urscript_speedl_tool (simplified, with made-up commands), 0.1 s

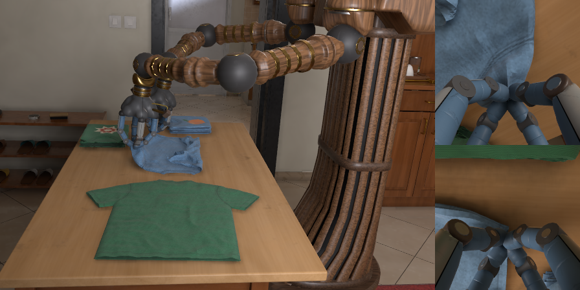R -234 542 1730, -19 98 1, 57 10 81, 4, tips 0 -14 175, 7 -2 171, 0 10 173, -11 1 173. L -263 516 1455, -13 99 -1, 30 3 -95, 7, tips 0 14 174, 11 2 172, 0 -12 173, -12 0 173. Base. Camera 584, 2 33 94, 100 -5 0

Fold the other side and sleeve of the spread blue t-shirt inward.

right: speedl(in_tool([0.000, 0.000, 0.000, 0.00, 0.00, 0.00]), a=5)
right: rq_move(255)
right: set_thumb([0.000, 0.000, 0.000])
right: set_index([0.000, 0.000, 0.000])
right: set_middle([0.000, 0.000, 0.000])
right: set_ring([0.000, 0.000, 0.000])
left: speedl(in_tool([0.019, 0.006, -0.027, 0.00, 0.00, 0.00]), a=5)
left: rq_move(255)
left: set_thumb([0.000, 0.000, 0.000])
left: set_index([0.000, 0.000, 0.000])
left: set_middle([0.000, 0.000, 0.000])
left: set_ring([0.000, 0.000, 0.000])
set_base([0.000, 0.000, 0.00])
